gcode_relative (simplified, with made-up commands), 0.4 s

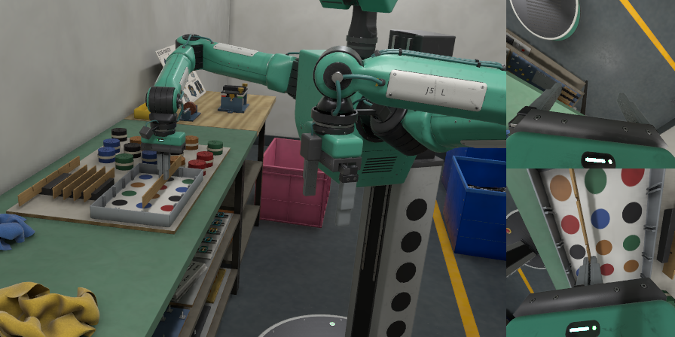R 507 -192 83, 0 0 -100, 89 -46 0, 2. L 357 467 268, 0 0 -100, 0 100 0, 110. Base. Camera 726 1153 594, -32 -89 -34, -95 32 5

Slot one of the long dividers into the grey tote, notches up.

T1 G91 G1 X0.6 Y-0.3 Z-8.0 A0.0 B0.0 C0.0 S0.3
